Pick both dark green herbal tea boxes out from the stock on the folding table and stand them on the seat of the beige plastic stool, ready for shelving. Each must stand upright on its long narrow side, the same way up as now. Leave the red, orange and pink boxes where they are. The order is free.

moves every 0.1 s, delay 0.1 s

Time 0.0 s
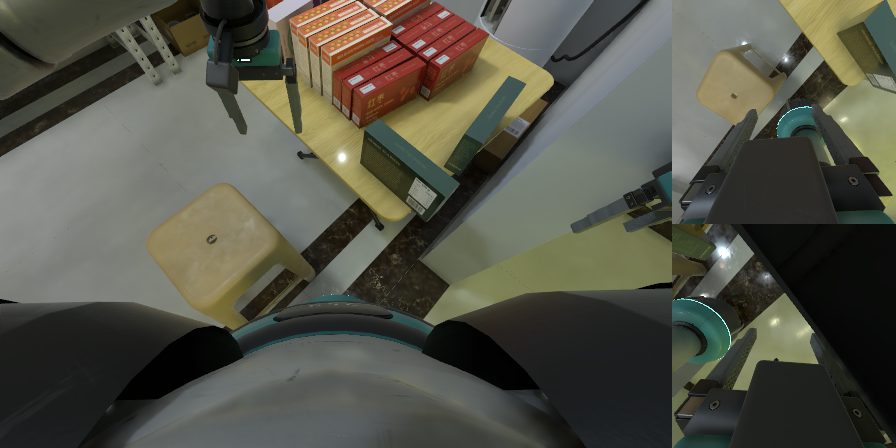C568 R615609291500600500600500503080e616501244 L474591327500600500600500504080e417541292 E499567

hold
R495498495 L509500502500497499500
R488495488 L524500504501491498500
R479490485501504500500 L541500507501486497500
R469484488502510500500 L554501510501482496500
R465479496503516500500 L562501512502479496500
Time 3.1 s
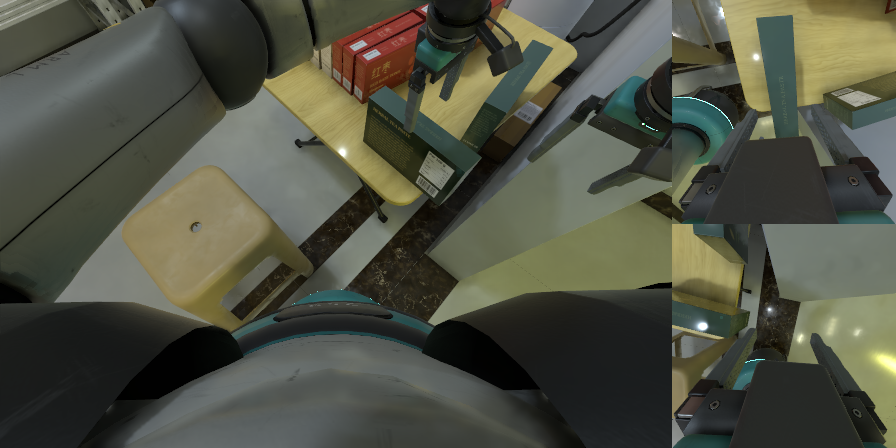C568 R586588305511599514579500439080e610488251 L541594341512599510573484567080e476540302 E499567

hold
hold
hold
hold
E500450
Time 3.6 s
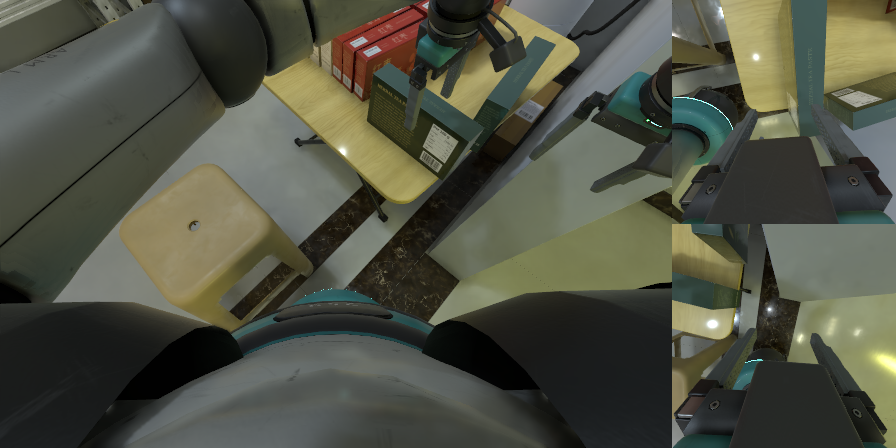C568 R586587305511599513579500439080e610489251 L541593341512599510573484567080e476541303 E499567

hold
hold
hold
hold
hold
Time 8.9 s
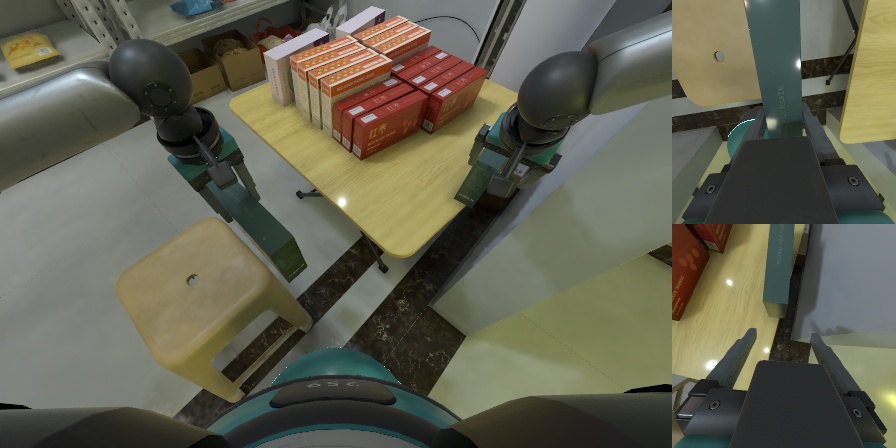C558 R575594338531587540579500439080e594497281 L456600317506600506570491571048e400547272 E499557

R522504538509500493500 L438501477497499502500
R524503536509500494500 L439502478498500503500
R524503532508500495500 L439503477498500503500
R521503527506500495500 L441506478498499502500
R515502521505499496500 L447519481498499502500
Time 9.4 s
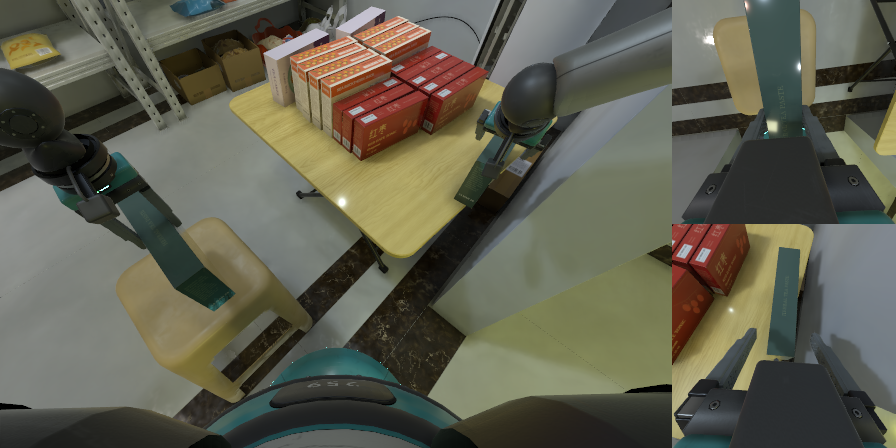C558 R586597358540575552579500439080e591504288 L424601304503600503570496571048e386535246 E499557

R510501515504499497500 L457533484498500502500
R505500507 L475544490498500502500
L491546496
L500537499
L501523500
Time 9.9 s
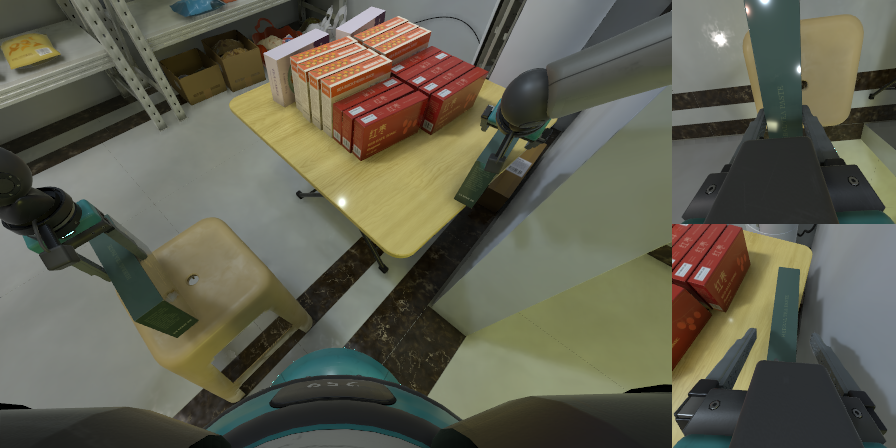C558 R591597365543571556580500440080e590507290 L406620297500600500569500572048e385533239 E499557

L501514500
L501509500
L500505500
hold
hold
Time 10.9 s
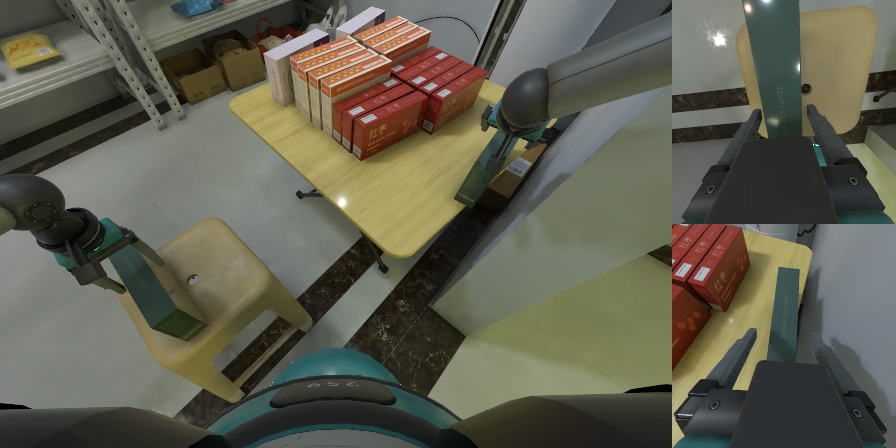C558 R591597364543571556580500439080e590507290 L406628297500600500569500572071e386537241 E499557

hold
R499500498499501501500 L500498500
R492496488496501503500 L500493501
R483490476492501507500 L499485501
R474484461487503511500 L499477500
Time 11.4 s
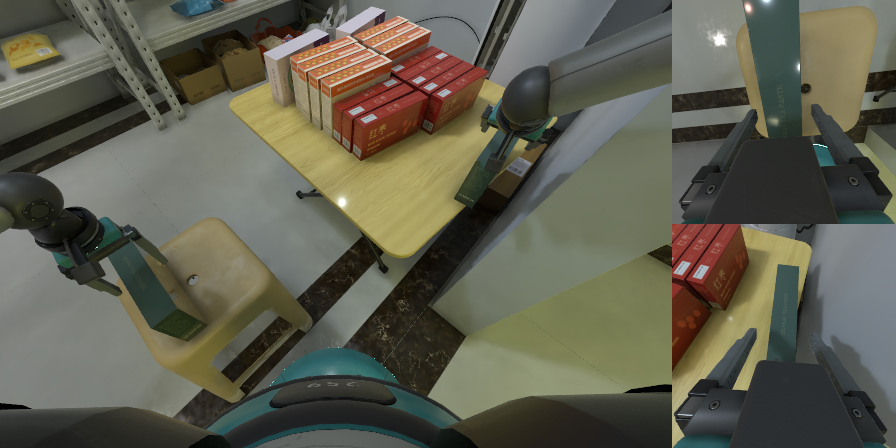C558 R589597362542573554579500439080e590505289 L406627297500600500569500572080e386537241 E499557

R469481451483503514500 L499470500
R469482444481500514500 L499465500
R473487440480495513500 L498463500
R485496437481488511500 L496462500
R496504436482481508500 L493462500
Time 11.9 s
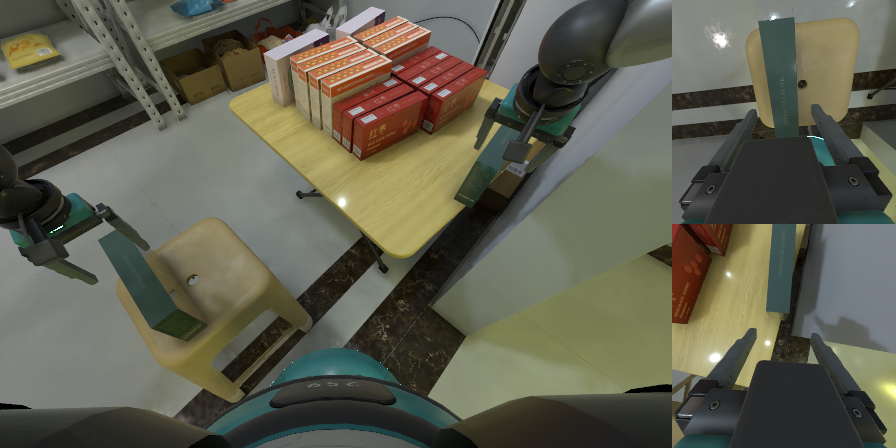C558 R575588336523593530580499439080e597494276 L405611297500600500569500572080e385530237 E499557

R508512440485476505500 L490463500
R515516446488473504500 L488465501
R517518454491474503500 L489471501
R516517460492475502500e518523462 L491477500
R516517461492475501500e504496474 L492482500
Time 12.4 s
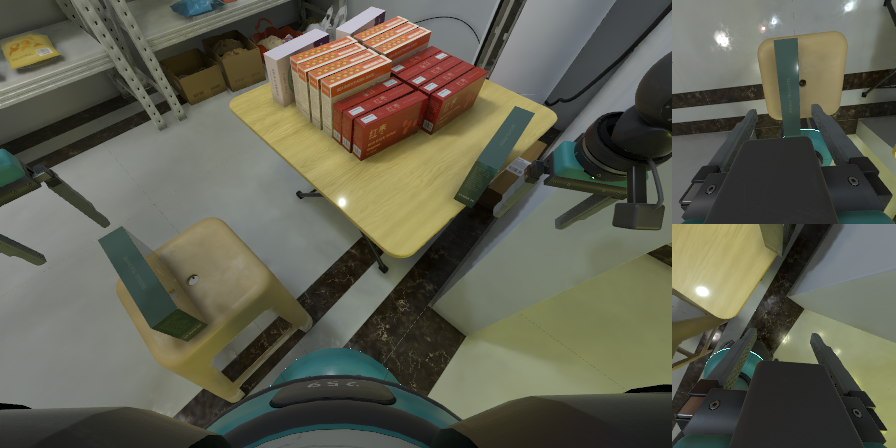C558 R580594305504599511598498483080e616507249 L400591297500600500569500572080e384524232 E499557

R520518457492474501500e497480478 L494485500
R520517458492476501500e495480483 L496490500
R516514466494481501500e496486489 L498495501
R510509478496487500500
R505503490
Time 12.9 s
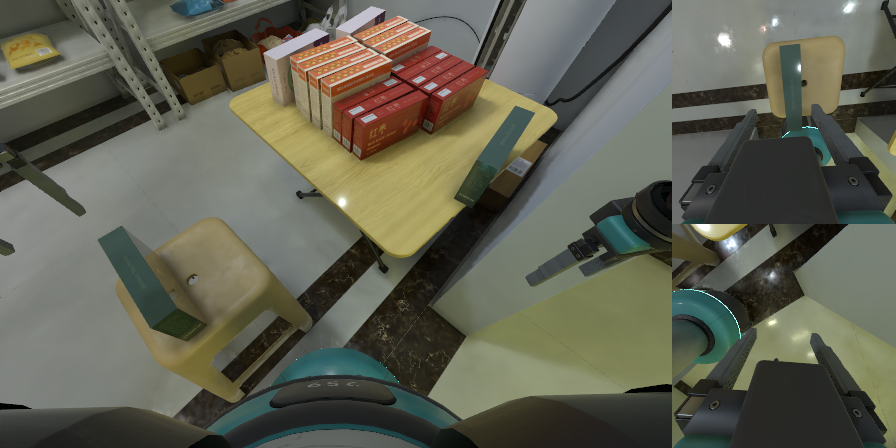C558 R588602287500600500598500521080e614499241 L398585297500600500569500572080e384523231 E499557

hold
hold
hold
R495503508506498502500
R489506517514496505500
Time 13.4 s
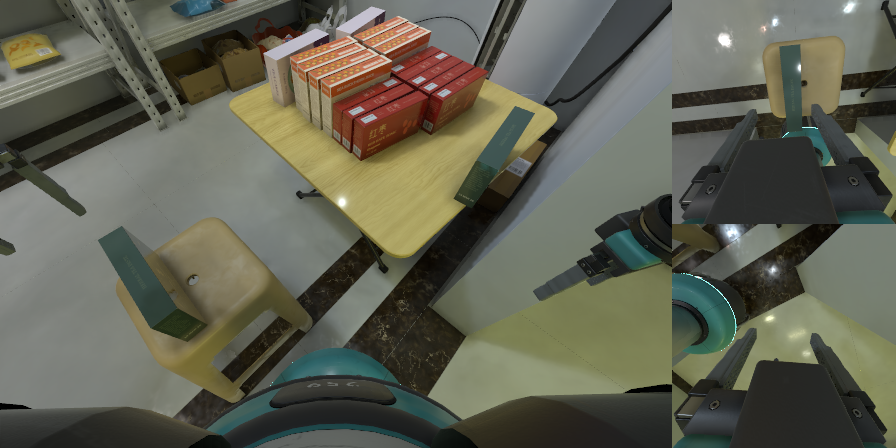C558 R590603284500600500596500526080e614498241 L398585297500600500569500572080e384523231 E499557

R482507527521495507500
R477506536526496508500
R473503545528500508500
R471498553527506506500
R473491560523514504500
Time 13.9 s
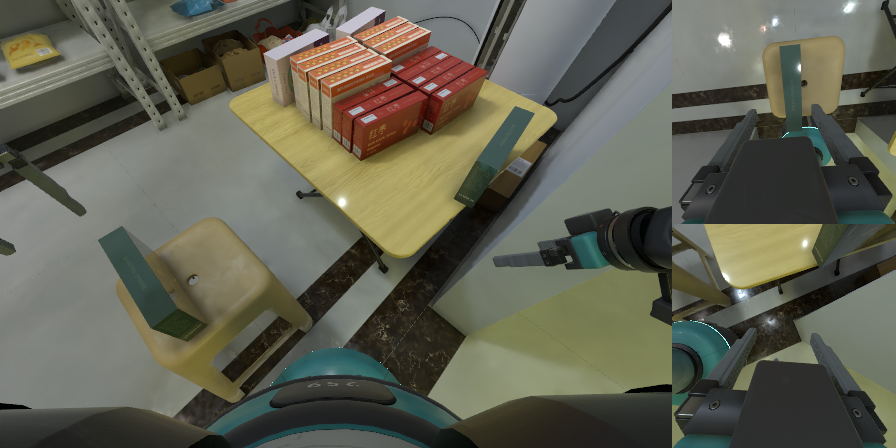C558 R579606303488591541595499530080e617506237 L398585297500600500569500572080e384523231 E499557

R478485564519522502500 L500500500
R488483565516527501500
R498485564513529501500
R511488562510530500500
R523492558506530499500e472547543
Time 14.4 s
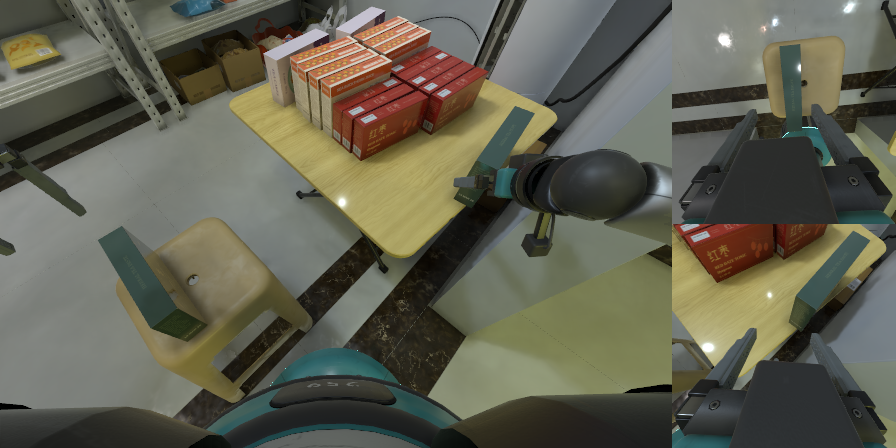C558 R571599336509574567599499487080e617543249 L398585297500600500569500572080e384523231 E499557

R534495554503530499500e471532542
R538497549502528499500e471521540
R533499538501523500500
R525500526500516500500
R514500513500509499500
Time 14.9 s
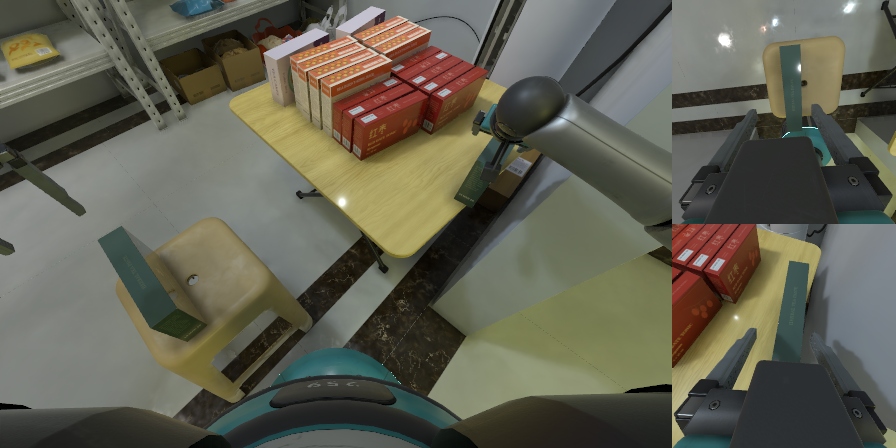C558 R588597362542571557580501440080e600560272 L398585297500600500569500572080e384523231 E499557

hold
R501501499
hold
hold
hold
R504510504500500500486
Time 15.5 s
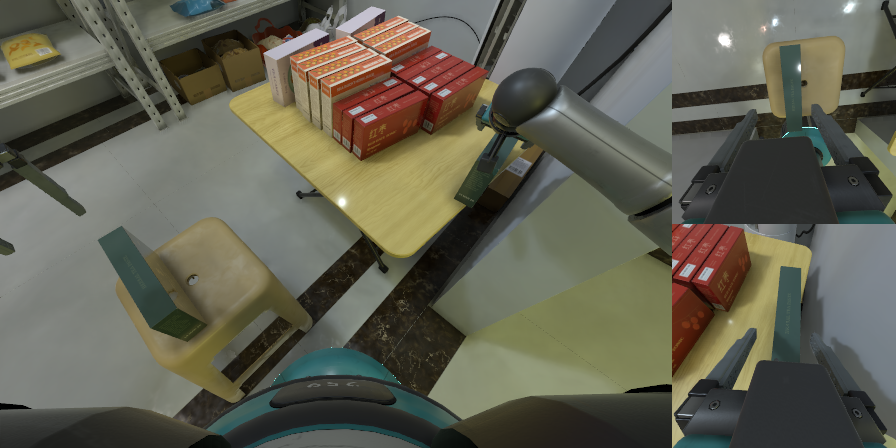C558 R589597363544571556578500438080e599560273 L398585297500600500569500572080e384523231 E499557

R508521507
R510527509
R510528509
R510526508
R508521507
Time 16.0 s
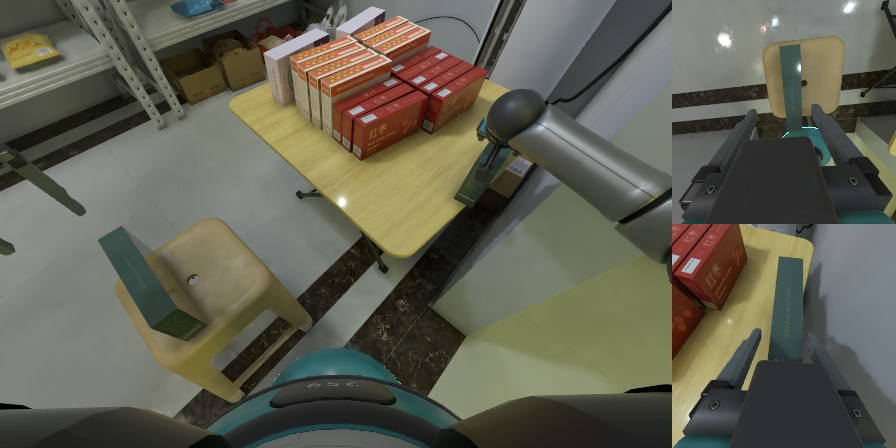C558 R593607367544571555578500438066e597563273 L398585297500600500569500572080e384523231 E499557

R504512504
hold
hold
hold
R500500500500500500460
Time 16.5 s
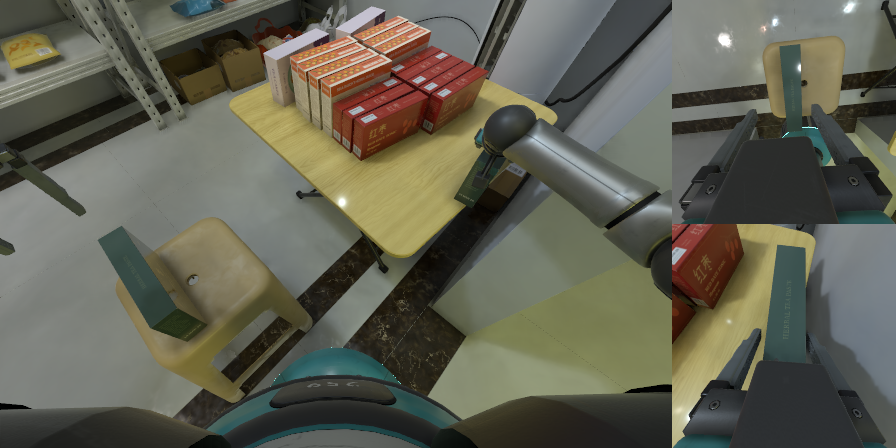C558 R595613369544570556578500438066e596565274 L398585297500600500569500572080e384523231 E499557

R500500500500500500460
R500500500500500500460
R500500500500500500460
R500500500500500500490
R500500500500500500490
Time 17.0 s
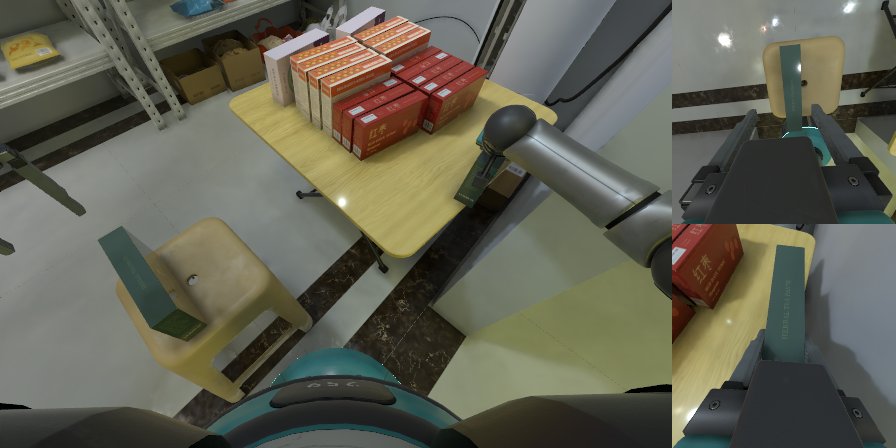C558 R595613368544571555578500438048e596565274 L398585297500600500569500572080e384523231 E499557

R500498500500500500490
R499490500
R498480500
R498474501
R499477500
R499485500
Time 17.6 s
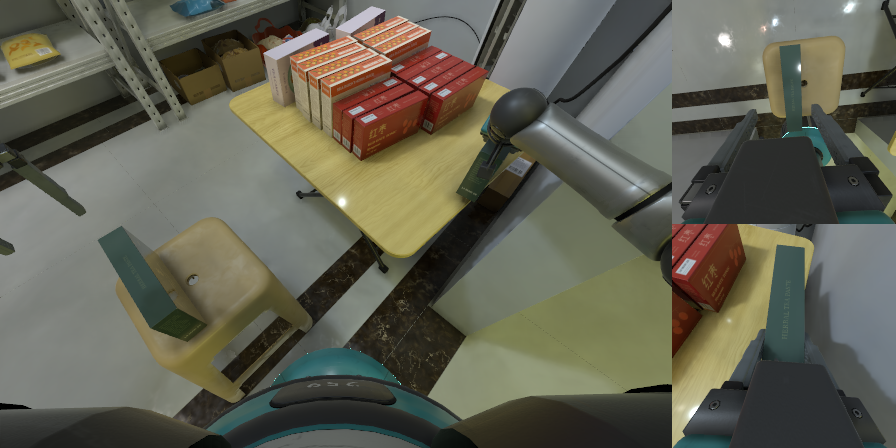C558 R594605368544571555578500438048e597563274 L398585297500600500569500572080e384523231 E499557

hold
hold
R500499500
R498499499
R486499494501497500500e503498497
R470498487501492500500
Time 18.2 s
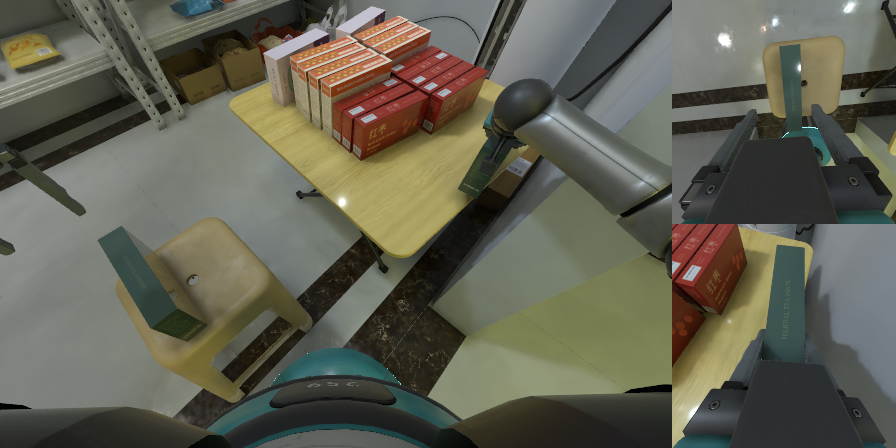C558 R594603368544571555578500438048e597562274 L398585297500600500569500572080e384523231 E499557

R455498480501488499500
R444499476500485499500
R438498475500484500500
R437497475500484500500e495508500
R437498475501484500500e492509503
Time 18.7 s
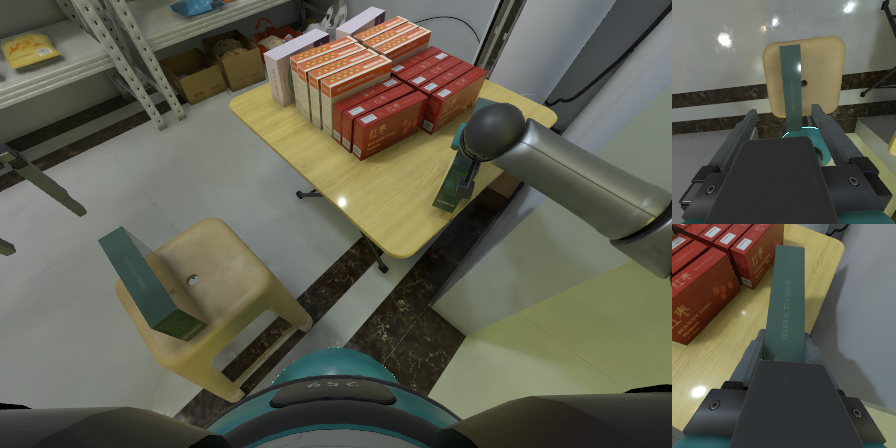C558 R570603358531571564590500456048e598565271 L398585297500600500569500572080e384523231 E499557

R438498476501484500500e488511505
R437499475500484500500e483513507
R437498476500484500500
R437498476501484500500
R437499476501484501500
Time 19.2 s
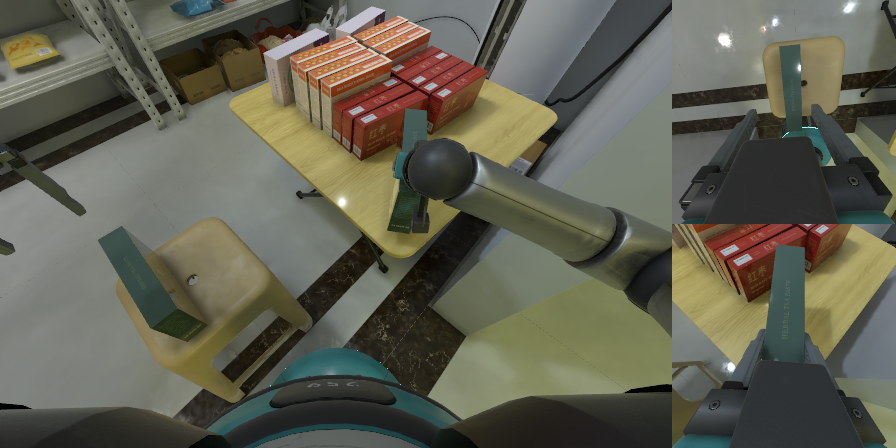C558 R533602343509571570599499488048e587572275 L398585297500600500569500572080e384523231 E499557

R437499476500483501500e471512512
R437498478500483500500e469510514
R437498478501484500500e465510513
R435499478501484500500e462509511
R435500479501484500500e461507510
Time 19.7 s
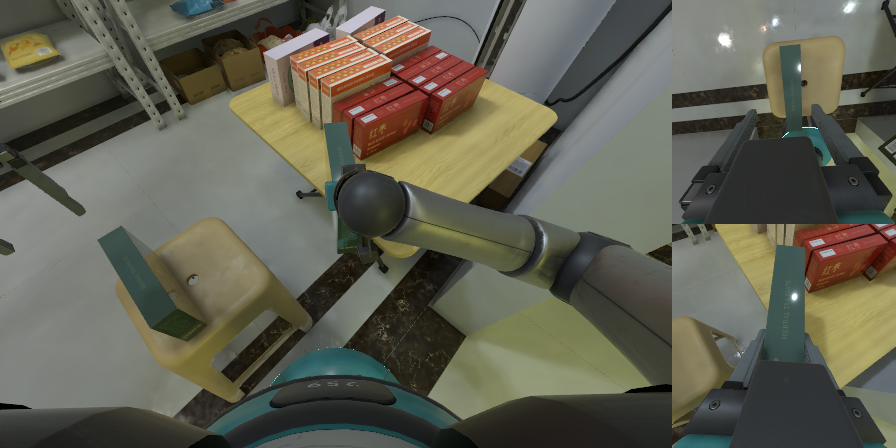C558 R503602332490571570599500515048e573577280 L398585297500600500569500572080e384523231 E499557

R435500480501484501500e460505509
R436500480500484501500e459503508
R435500480500483500500e458501507
R436500481501483500500e458498505
R435500482501484501500e458496503
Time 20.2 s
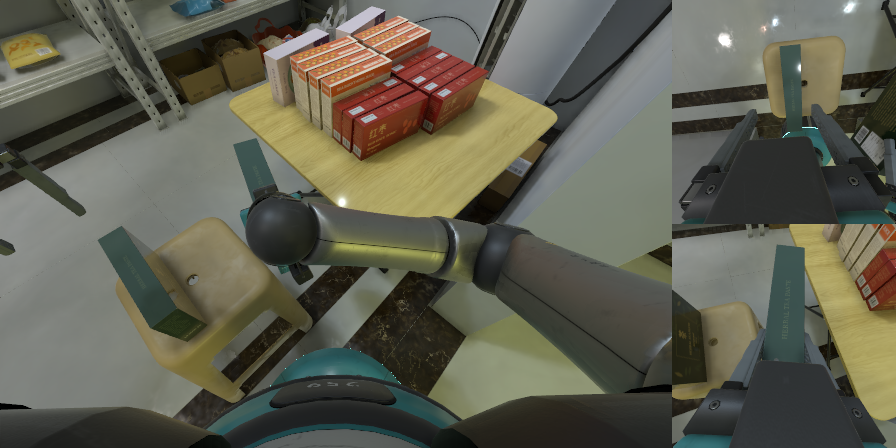C558 R468603321470571563590499544048e551580285 L398585297500600500569500572080e384523231 E499557

R435501482500484501500e458494501
R436505481500484500500e459494498
R444517483501486500500e465497494
R453531486501488501500e473501490
R473544492500493501500
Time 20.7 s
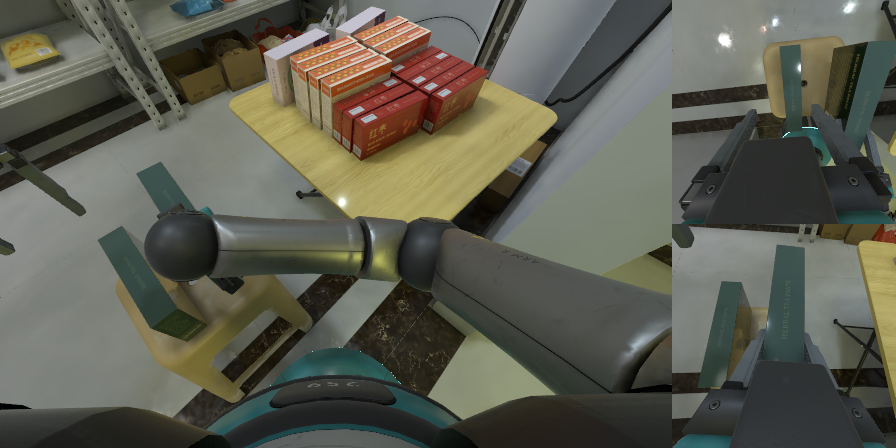C558 R434607311453571552574499568048e529577284 L398585297500600500569500572080e384523231 E499557

R491547497500497500500
R500539499
R501525499
R501515500e501501498
R501512500e501499502
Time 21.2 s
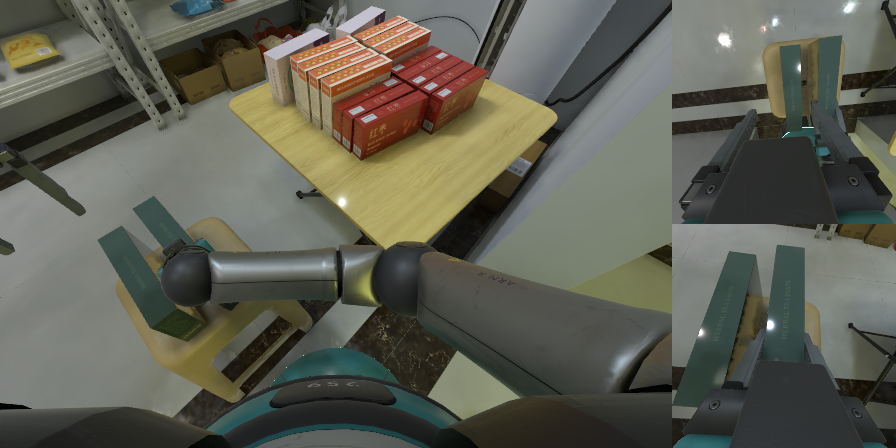C558 R427627309449571549569499572048e525581278 L398585297500600500569500572080e384523231 E499557

Re501499502
hold
R501499500
hold
R500500500501500501500
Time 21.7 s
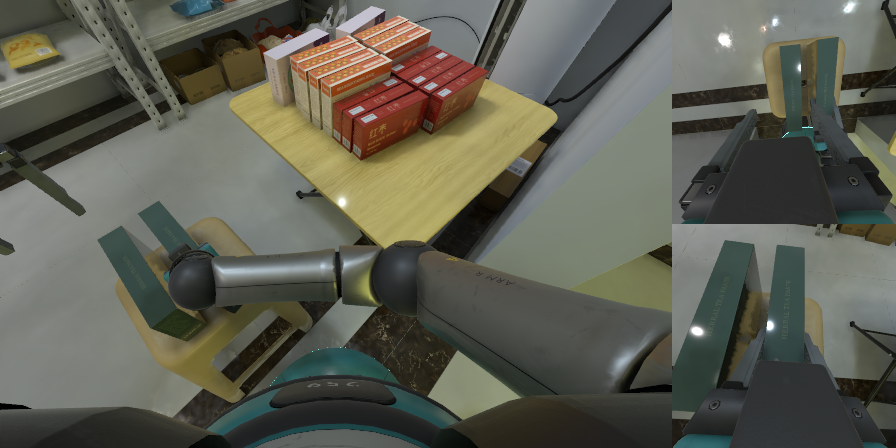C558 R427631309450571549569499572048e525581278 L398585297500600500569500572080e384523231 E499557

hold
R500500500500500501532
hold
hold
hold
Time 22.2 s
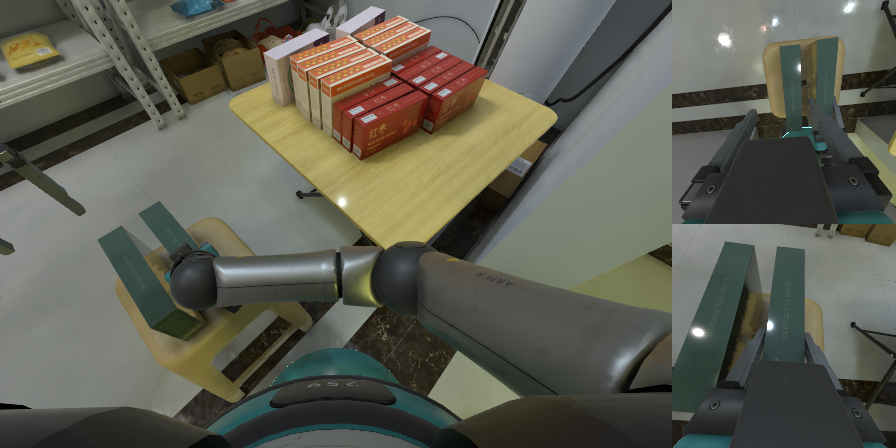C558 R427630309449570549569500572058e525581278 L398585297500600500569500572080e384523231 E499557

hold
hold
R502492498
R505478496
R508463492
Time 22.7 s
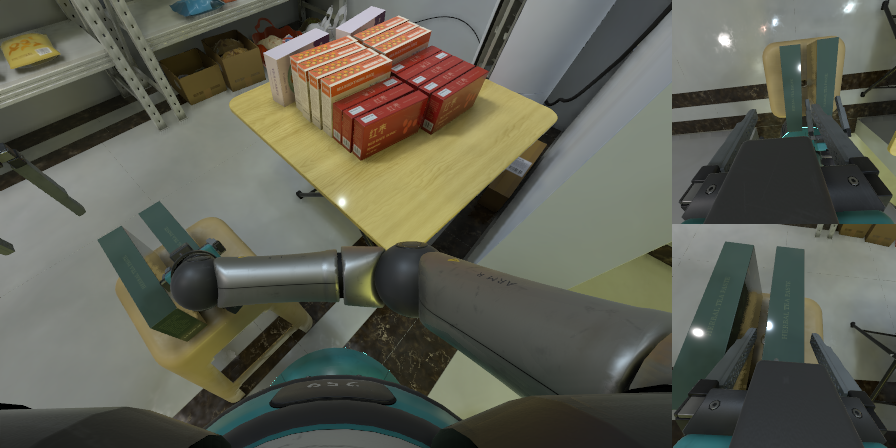C558 R428629309449570549569500572080e525581278 L398585297500600500569500572080e384523231 E499557

R513450489e509490514
R516444485e508488516
R519445482e506489513
R519452483e503492509
R515463487e499493506
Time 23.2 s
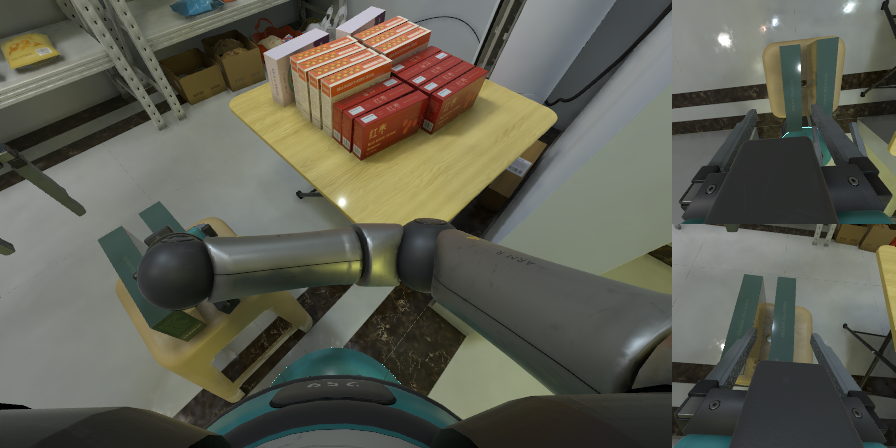C558 R435604302448570549569500573080e530577285 L398585297500600500569500572080e384523231 E499557

R509478492e498495504
R503490496
hold
hold
hold
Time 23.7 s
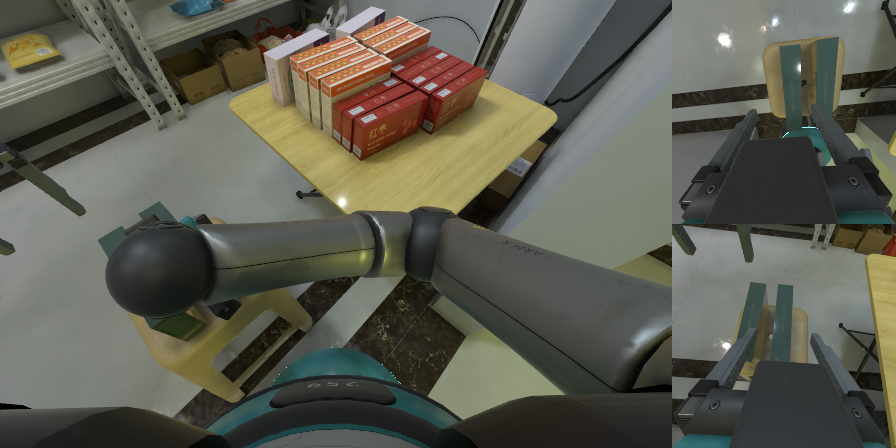C558 R439593298449570549569500573080e530575287 L398585297500600500569500572080e384523231 E499557

hold
hold
hold
hold
hold
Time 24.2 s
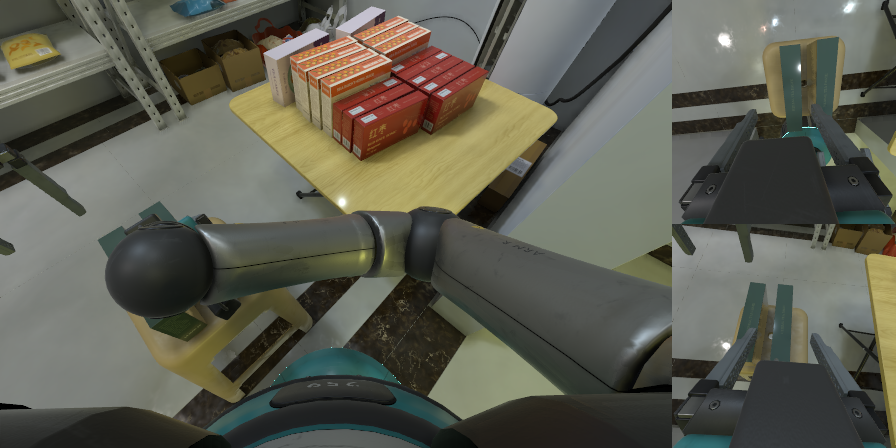C558 R439593298449570549569500573080e530575287 L398585297500600500569500572080e384523231 E499557

hold
hold
hold
hold
hold
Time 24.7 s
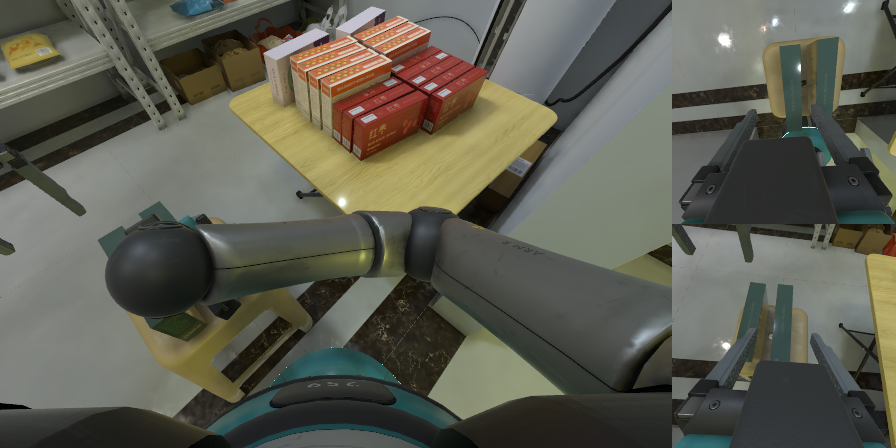C558 R439593298449570549569500573080e530575287 L398585297500600500569500572080e384523231 E499557

done
